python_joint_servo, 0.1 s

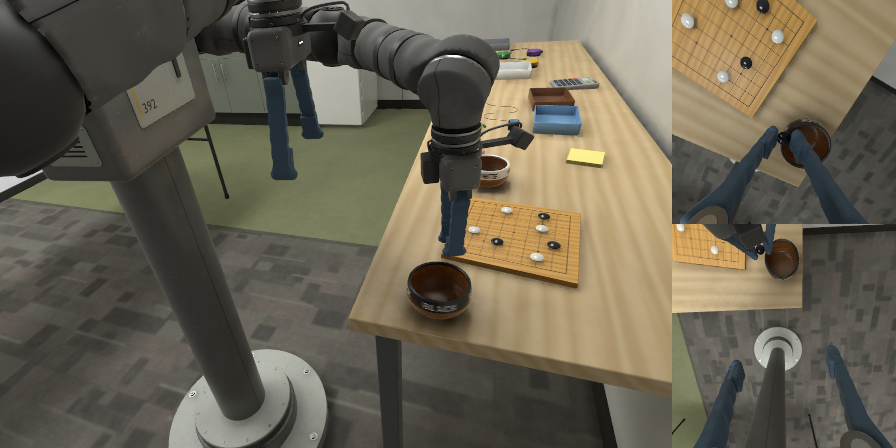R joints 97 40 -78 124 -121 126 -139, 394 -134 259, 0 0 -100, 0 -100 0, 124. L joints 85 -11 -90 44 -129 104 -147, 615 -112 91, 3 1 -100, 18 -98 0, 20. Camera 579 -623 471, -24 80 -55, 97 22 -10
right.servo_j([1.687, 0.703, -1.353, 2.156, -2.108, 2.201, -2.432])
right.gripper.move(0.124)
left.servo_j([1.476, -0.190, -1.578, 0.775, -2.244, 1.812, -2.562])
left.gripper.move(0.020)

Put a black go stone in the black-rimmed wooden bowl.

right.servo_j([1.686, 0.704, -1.352, 2.157, -2.108, 2.200, -2.431])
left.servo_j([1.465, -0.296, -1.584, 0.680, -2.248, 1.789, -2.538])
left.gripper.move(0.016)
